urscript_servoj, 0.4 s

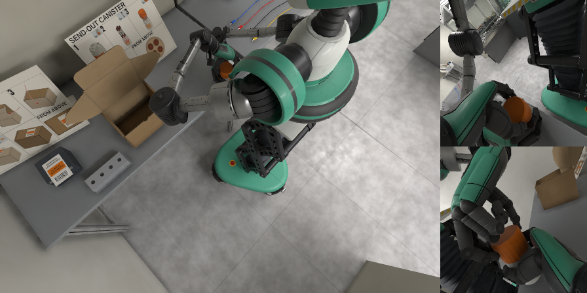R joints 36 8 -48 46 100 -101 -40, 294 5 928, -92 8 -38, 7 100 4, 37, tips 17 20 124, 20 71 124, 4 72 124, -12 76 122, -29 76 109. L joints 57 38 -80 105 96 -67 -66, 311 8 984, 0 -1 -100, 55 83 -1, 54, tips 19 -12 125, 23 -81 125, 5 -81 125, -10 -40 61, -21 -39 55. Torso joints 420. Base. Camera -124 526 1846, 21 -25 -94, -72 -69 2
servoj([0.6275, 0.1360, -0.8408, 0.8054, 1.7523, -1.7668, -0.7047]) # right
rq_move(157) # right
set_thumb([0.017, 0.020, 0.124]) # right
set_index([0.020, 0.071, 0.124]) # right
set_middle([0.004, 0.072, 0.124]) # right
set_ring([-0.012, 0.076, 0.122]) # right
set_little([-0.029, 0.076, 0.109]) # right
servoj([1.0021, 0.6579, -1.3994, 1.8334, 1.6718, -1.1752, -1.1443]) # left
rq_move(111) # left
set_thumb([0.019, -0.012, 0.125]) # left
set_index([0.023, -0.081, 0.125]) # left
set_middle([0.005, -0.081, 0.125]) # left
set_ring([-0.010, -0.040, 0.061]) # left
set_little([-0.021, -0.039, 0.055]) # left
set_torso([0.420])
set_base([0.000, 0.000, 0.0000])

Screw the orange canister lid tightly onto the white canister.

servoj([0.6384, 0.1283, -0.8432, 0.7873, 1.7514, -1.7749, -0.7095]) # right
rq_move(197) # right
set_thumb([0.015, 0.046, 0.116]) # right
set_index([0.021, 0.063, 0.123]) # right
set_middle([0.004, 0.066, 0.122]) # right
set_ring([-0.012, 0.071, 0.121]) # right
set_little([-0.026, 0.070, 0.109]) # right
servoj([1.0047, 0.6478, -1.4031, 1.8263, 1.6781, -1.1904, -1.1584]) # left
rq_move(150) # left
set_thumb([0.014, -0.048, 0.116]) # left
set_index([0.022, -0.064, 0.123]) # left
set_middle([0.007, -0.066, 0.122]) # left
set_ring([-0.010, -0.041, 0.058]) # left
set_little([-0.021, -0.040, 0.052]) # left
set_base([0.000, 0.000, 0.0001])
